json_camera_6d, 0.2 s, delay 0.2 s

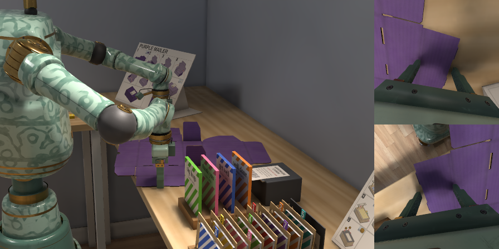R -82 162 1529, -1 93 36, -5 -36 93, 78. L -103 12 1986, 0 97 26, -4 -26 96, 78. Base. Camera 647, 1 -95 -31
{"right": {"position": [-0.082, 0.162, 1.529], "rotation": [-0.999, 0.009, -0.051, -0.051, -0.359, 0.932], "gripper": 0.078}, "left": {"position": [-0.103, 0.012, 1.986], "rotation": [-0.999, 0.011, -0.040, -0.042, -0.260, 0.965], "gripper": 0.078}, "base": [0.000, 0.000, 0.000]}

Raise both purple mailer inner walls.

{"right": {"position": [-0.082, 0.162, 1.542], "rotation": [-0.999, 0.011, -0.051, -0.051, -0.359, 0.932], "gripper": 0.078}, "left": {"position": [-0.103, 0.020, 1.977], "rotation": [-0.999, 0.012, -0.041, -0.042, -0.260, 0.965], "gripper": 0.081}, "base": [0.000, 0.000, 0.000]}
